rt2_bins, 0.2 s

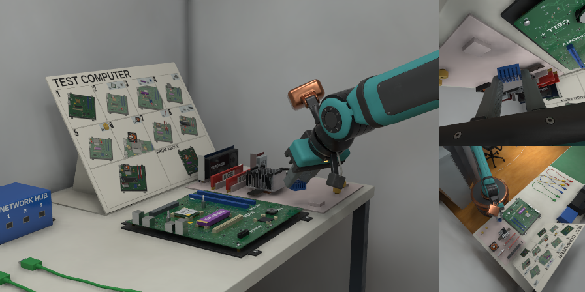R 720 35 53, 71 -1 -71, 0 100 -1, 27. Camera -272 720 388, 87 -45 -22, -46 -89 -1

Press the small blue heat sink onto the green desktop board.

0 111 155 129 128 128 158 255
